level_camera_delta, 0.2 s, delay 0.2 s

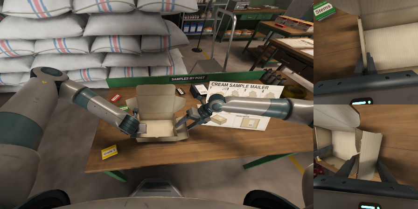R 160 610 340, -48 88 -1, 88 48 2, 75. L -121 651 328, -1 94 34, 100 0 3, 9. Base. Head 0 49. Camera 673, 0 75 66, 100 0 0

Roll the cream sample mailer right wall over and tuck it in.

R451457499500500508534 L501500500500500500498 B500500500 E499500
